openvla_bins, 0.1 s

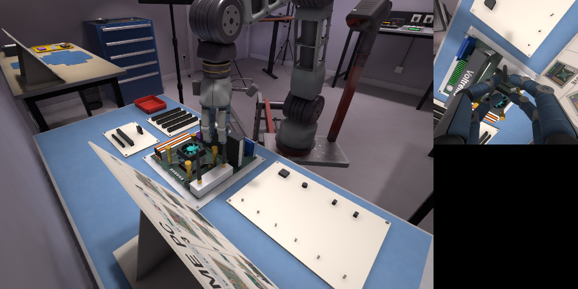R 0 -25 539, 1 82 57, -17 57 -81, 12, tips 18 -14 147, 18 14 147, -18 14 147, -18 -14 146. Base. Camera 439, -1 -81 -59

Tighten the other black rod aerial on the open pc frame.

129 130 125 128 94 103 25 128 128 128 128 128 128 128 128 128 128 128 128 128 128 128
